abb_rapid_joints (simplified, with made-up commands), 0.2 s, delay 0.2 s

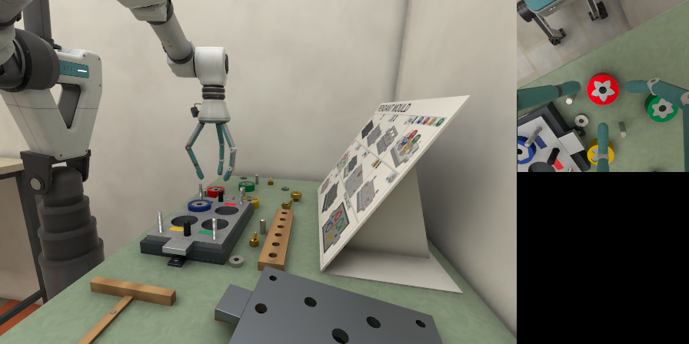R joints 117 15 -106 121 102 -71 68, 447 76 882, 1 -1 -100, 83 55 0, 65, tips 0 -39 199, 34 20 199, -34 20 199. Torso joints 269. Base. Camera 700 -579 1066, -19 95 -24, 98 20 2
MoveAbsJ [117.1,15.1,-106.5,121.3,101.9,-71.3,67.8], v10, fine, tool0;
g_MoveTo 64.8;
Set_thumb [0.0,-38.7,198.9];
Set_index [33.6,19.5,199.3];
Set_middle [-33.5,19.6,199.2];
Set_torso [268.6];
Set_base [0.0,0.0,0.0];

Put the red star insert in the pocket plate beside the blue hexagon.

MoveAbsJ [116.4,15.1,-107.1,121.3,101.1,-70.4,67.7], v20, fine, tool0;
Set_thumb [0.0,-38.9,198.9];
Set_index [33.6,19.9,199.3];
Set_middle [-33.9,19.7,199.2];
Set_torso [269.7];
